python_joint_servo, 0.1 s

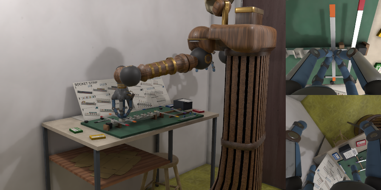R joints 102 116 -94 106 114 -79 -89, 450 -677 318, 0 0 -100, 0 100 0, 195, tips 0 -110 179, 109 0 179, 0 109 179, -109 0 179. L joints 67 81 -97 119 79 -88 -8, 576 324 91, 0 0 -100, -48 87 0, 9, tips 0 14 178, 15 -2 178, 2 -14 178, -15 3 178. Torso joints 342. Base. Camera -612 1918 573, 53 -83 -17, -84 -54 0
right.servo_j([1.778, 2.026, -1.648, 1.849, 1.996, -1.381, -1.559])
right.gripper.move(0.195)
right.move_thumb(0.000, -0.110, 0.179)
right.move_index(0.109, 0.000, 0.179)
right.move_middle(0.000, 0.109, 0.179)
right.move_ring(-0.109, 0.000, 0.179)
left.servo_j([1.165, 1.413, -1.690, 2.077, 1.373, -1.542, -0.140])
left.gripper.move(0.009)
left.move_thumb(0.000, 0.014, 0.178)
left.move_index(0.015, -0.002, 0.178)
left.move_middle(0.002, -0.014, 0.178)
left.move_ring(-0.015, 0.003, 0.178)
torso.move(0.342)
base.move(0.000, 0.000, 0.000)

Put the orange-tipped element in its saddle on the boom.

right.servo_j([1.778, 2.025, -1.650, 1.850, 1.994, -1.379, -1.558])
left.servo_j([1.163, 1.412, -1.704, 2.073, 1.365, -1.529, -0.141])
left.gripper.move(0.000)
left.move_thumb(0.000, 0.009, 0.175)
left.move_index(0.008, 0.000, 0.174)
left.move_middle(0.000, -0.007, 0.174)
left.move_ring(-0.007, 0.000, 0.174)
torso.move(0.343)
